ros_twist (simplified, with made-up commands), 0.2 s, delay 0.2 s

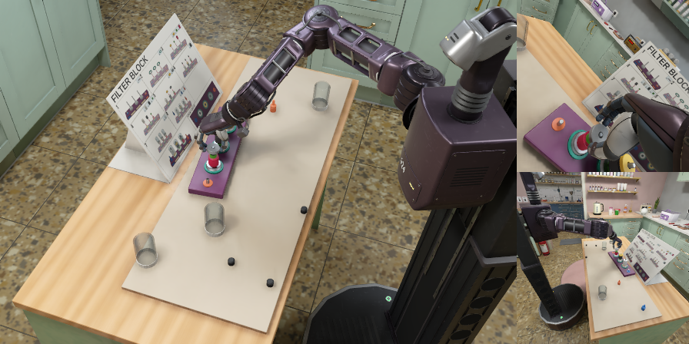R 510 -298 119, 0 -1 -100, 96 -28 0, 33, tips 11 15 105, 21 60 106, 5 61 106, -8 35 50, -18 34 45. Base. Camera 562 750 1168, -11 -67 -74, -99 13 4

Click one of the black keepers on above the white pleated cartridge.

twist: {linear: {x: 0.007, y: 0.215, z: 0.001}, angular: {x: 0.00, y: 0.01, z: 0.25}}
gripper: {position: 0.043}
thumb: {thumb_x: 0.003, thumb_y: 0.005, thumb_z: 0.000}
index: {index_x: 0.000, index_y: 0.000, index_z: 0.000}
middle: {middle_x: 0.000, middle_y: 0.000, middle_z: 0.000}
ring: {ring_x: 0.000, ring_y: -0.005, ring_z: 0.003}
little: {little_x: 0.002, little_y: -0.003, little_z: 0.007}
cmd_vel: {linear: {x: 0.000, y: 0.000}, angular: {z: 0.00}}
